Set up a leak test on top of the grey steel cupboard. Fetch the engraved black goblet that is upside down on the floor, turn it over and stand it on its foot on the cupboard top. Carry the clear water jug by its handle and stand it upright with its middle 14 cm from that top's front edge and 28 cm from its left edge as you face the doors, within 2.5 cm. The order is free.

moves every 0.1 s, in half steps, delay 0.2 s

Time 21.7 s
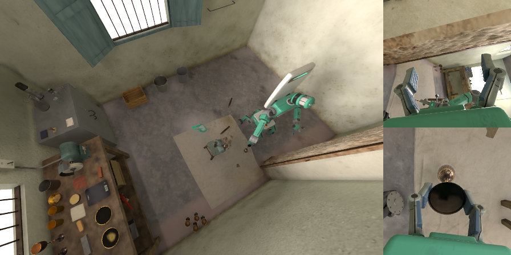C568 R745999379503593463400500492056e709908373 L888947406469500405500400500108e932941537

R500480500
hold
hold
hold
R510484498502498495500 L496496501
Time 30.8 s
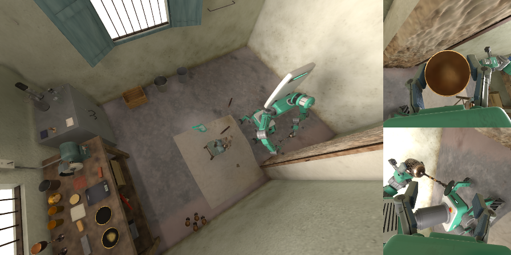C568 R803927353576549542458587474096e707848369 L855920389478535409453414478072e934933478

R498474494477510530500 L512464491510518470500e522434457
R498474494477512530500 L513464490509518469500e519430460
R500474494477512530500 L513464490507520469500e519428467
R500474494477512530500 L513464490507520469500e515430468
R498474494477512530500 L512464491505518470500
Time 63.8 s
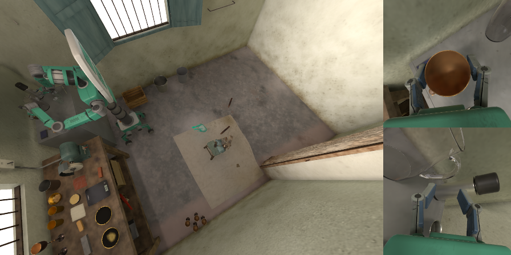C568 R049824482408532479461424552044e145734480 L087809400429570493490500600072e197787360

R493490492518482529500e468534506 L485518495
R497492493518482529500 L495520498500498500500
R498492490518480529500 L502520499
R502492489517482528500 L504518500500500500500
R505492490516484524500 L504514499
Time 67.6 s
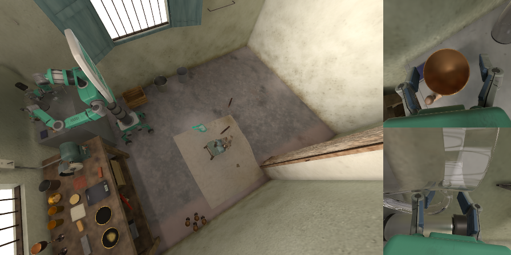C568 R029822470411500454490402518044e132758477 L082818400429570492488500599104e195791364

R504496499500500500460 L515480500
R504496499500500500460 L531460503
R504494499500500500460 L552438501
L569426501e520472464
R502494499500500500469 L583424493e531476453
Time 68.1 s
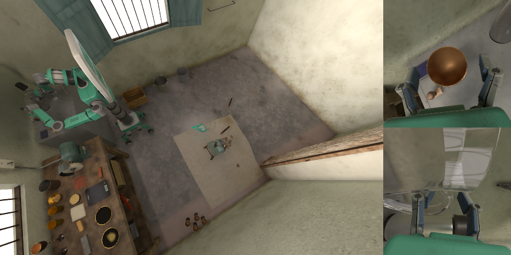C568 R029822470411500454490402518030e132758477 L087811400429569491488500599104e197787360

L589430487
L590440482
L585448482
R504492500498500501500 L569462484
R504490500 L551470489e521498477
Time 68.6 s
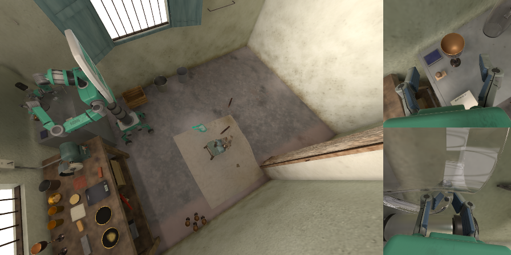C568 R028822470411501454490402518008e132758477 L109795397428569491488500599104e208780346

R504478500 L530484495e509500490
R506462500 Le503502497
R516448498
R529440493 L504494500
R553450481e530452495
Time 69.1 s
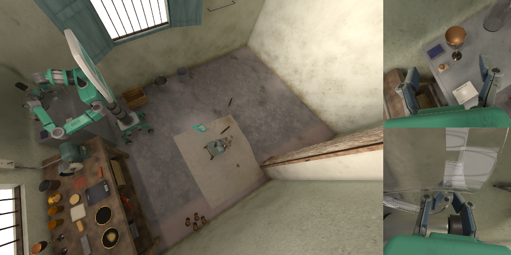C568 R029818470411500454491402517008e133756477 L115791395429570492488500599104e211779343

R575468473e530448501
R588484468e525448514
R592492466e516450526
R592496466e517462517
R590498467e516468513
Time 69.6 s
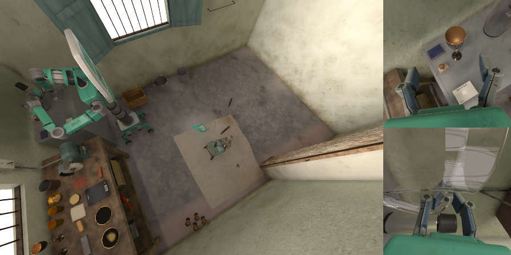C568 R045811464411500454491402517008e142742477 L115791395429570492488500599104e211779343

R592500466e509472518
R590498467e508476516
R592498466e516484502
R592498466e511486506
R586498468e510490503
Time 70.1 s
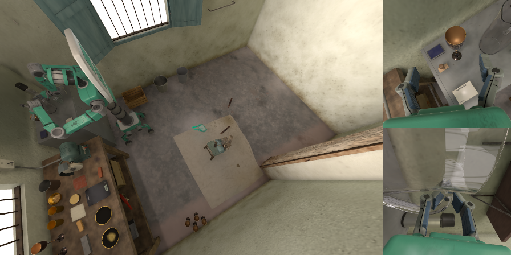C568 R068812456411500454491402517008e147732480 L115791395429570492488500599104e211779343

R579498471e504494505
R570500475e497498508
R558498479e497500503
R545496484e502502495
R534496489e505504492
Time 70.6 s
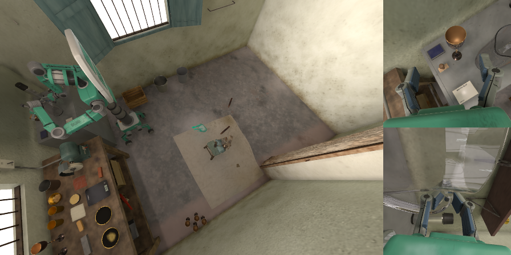C568 R089812449411500454491402517008e151728481 L115791395429570492488500599104e211779343

R521496494
hold
hold
hold
hold
R503494501495500498500
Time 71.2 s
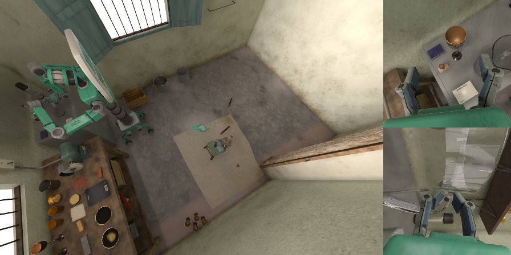C568 R094813447411500454491402517008e152728479 L115791395429570492488500599104e211779343

L503496503
R501494504
hold
hold
hold
R502508499500500500500
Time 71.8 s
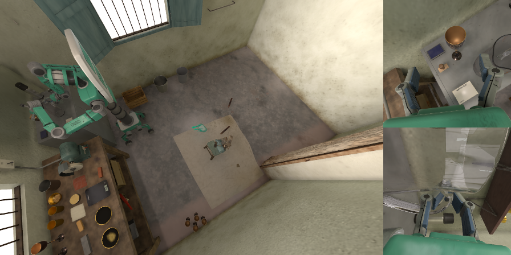C568 R094813447411500454490402519008e152728480 L115791395429570492488500599104e211779343

R499520498502500499500
R499526498502500499500e478528494
R500522500501500497500e472526505
R501518502501498497500e469522510
R500512500502498499500e472518511
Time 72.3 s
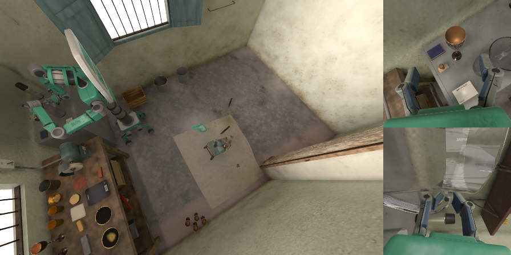C568 R093817446411500454491402517008e150732478 L115791395429570492488500599104e211779343

R500510500e479516506
R502506499499500498500e488514503
R503500501e494508502
Re496504501
hold
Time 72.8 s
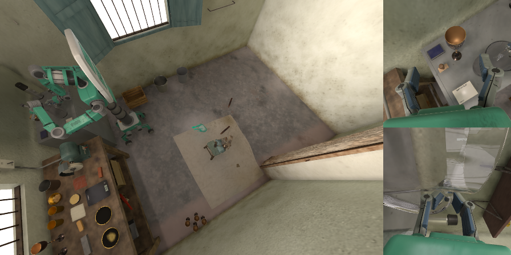C568 R093822446412502453491401514008e145736479 L115791395429570492488500599104e211779343

hold
R503498501500500500535
hold
R504498500
hold
hold
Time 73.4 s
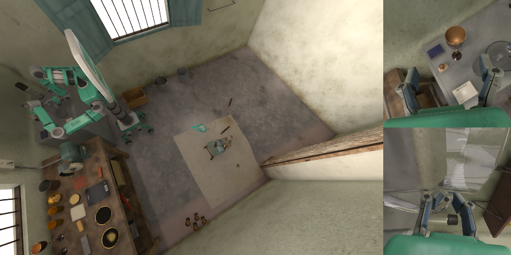C568 R093822446412502453491401514008e145736479 L115791395429570492488500599104e211779343

hold
hold
hold
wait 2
R503496503
hold
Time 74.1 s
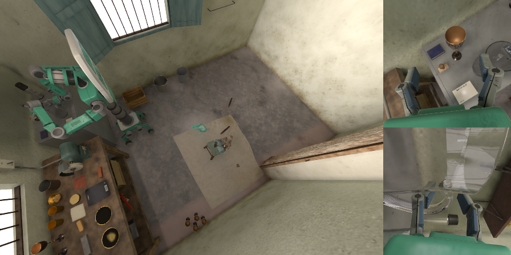C568 R093822446412502453491401514043e145736479 L115791395429570492488500599104e211779343

R506496504
R516498509
R529496514502500499500
R543494522505500496500e507486508
R554490528506500489500
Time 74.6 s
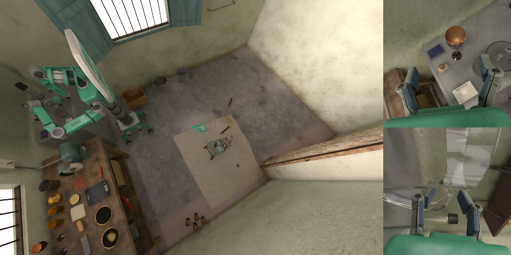C568 R095822447412502453490401514043e145736478 L115791395429570492488500599104e211779343

R552488529509500484500
R544486524509500479500
R533488519510500481500
R527490513508500486500
R516492507505500492500
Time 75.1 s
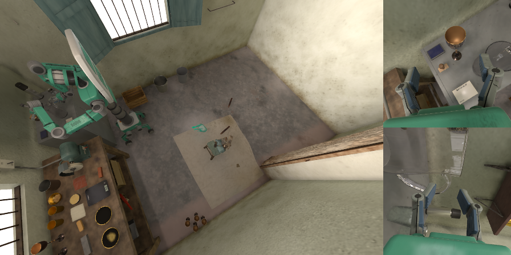C568 R107820454413517454478403507043e150727483 L115791395429570492488500599104e211779343

hold
hold
hold
hold
hold
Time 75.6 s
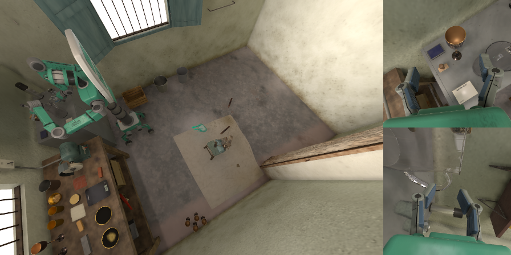C568 R110819455414523454472404504043e154722487 L115791395429570492488500599104e211779343

hold
hold
hold
hold
hold
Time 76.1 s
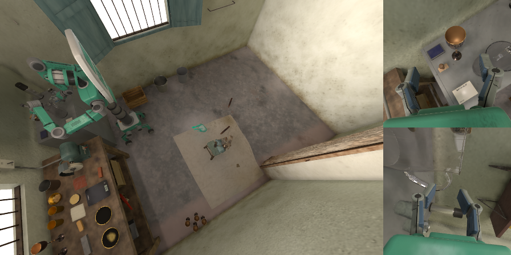C568 R109819455414523454472404504043e154722487 L115791395429570492488500599104e211779343

done
